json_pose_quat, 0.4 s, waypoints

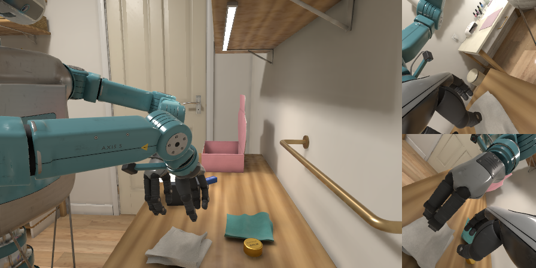R 564 50 112, 17 4 -98, -1 100 4, 34, tips 15 22 124, 21 71 125, 4 71 125. L 482 53 112, 17 -2 -98, -1 100 -2, 41, tips 15 -19 124, 21 -74 125, 4 -75 125. Base. Camera 710 -428 378, -27 94 -19, 96 27 0
{"right": {"position": [0.564, 0.050, 0.112], "rotation": [0.087, -0.001, 0.996, 0.022], "gripper": 0.034, "thumb": [0.015, 0.022, 0.124], "index": [0.021, 0.071, 0.125], "middle": [0.004, 0.071, 0.125]}, "left": {"position": [0.482, 0.053, 0.112], "rotation": [0.087, -0.008, 0.996, -0.009], "gripper": 0.041, "thumb": [0.015, -0.019, 0.124], "index": [0.021, -0.074, 0.125], "middle": [0.004, -0.075, 0.125]}, "base": [0.000, 0.000, 0.000]}

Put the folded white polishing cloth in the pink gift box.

{"right": {"position": [0.566, 0.005, 0.049], "rotation": [0.071, -0.008, 0.997, 0.033]}, "left": {"position": [0.484, 0.010, 0.049], "rotation": [0.073, -0.011, 0.997, -0.001], "index": [0.021, -0.075, 0.125]}}
